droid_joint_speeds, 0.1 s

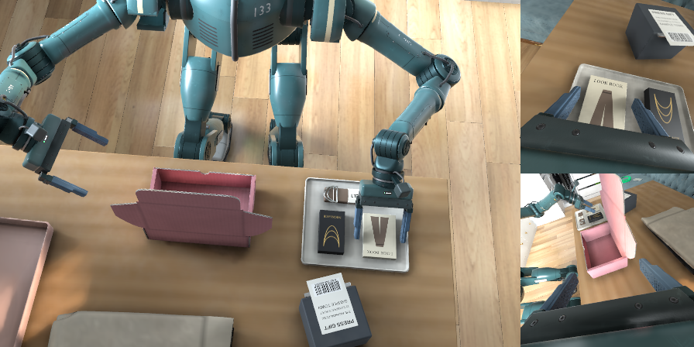R joints 71 52 -35 79 -63 94 -49, 517 -259 201, 13 81 -57, 99 -16 0, 110. L joints 31 62 -24 112 -134 67 33, 553 362 28, 74 0 -67, -1 -100 0, 92. Torso joints 158. Base. Camera 1060 122 1315, -44 -3 -90, -8 100 1

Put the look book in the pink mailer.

[0.00, 0.00, 0.00, 0.00, 0.00, 0.00, 0.00, 0.00, -0.01, 0.00, 0.00, -0.01, -0.01, -0.02, 0.00, 0.21, -0.001, 0.000, 0.000, 0.00]
